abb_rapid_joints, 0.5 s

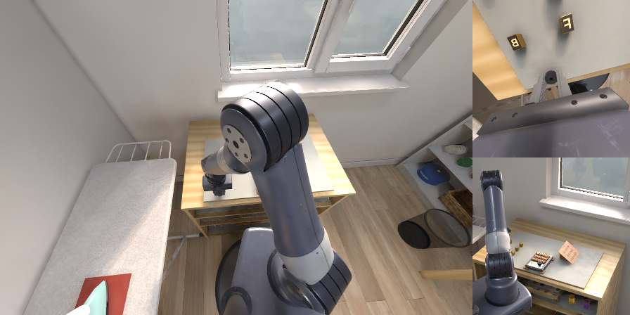R joints -56 41 104 1 35 35, 275 318 40, -1 0 -100, 35 -94 0, 23. Torso joints 509. Base. Head 15 55. Camera 10 173 724, 56 15 -82, 26 -97 0
MoveAbsJ [-55.7,41.3,104.2,0.6,34.5,35.0], vmax, fine, tool0;
g_MoveTo 23.1;
Set_torso [509.1];
Set_base [0.0,0.0,0.0];
Set_head [14.9,54.9];

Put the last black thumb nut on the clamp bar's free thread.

MoveAbsJ [-53.3,35.9,105.9,0.2,38.3,16.3], vmax, fine, tool0;
g_MoveTo 16.7;
Set_base [0.0,0.1,0.0];
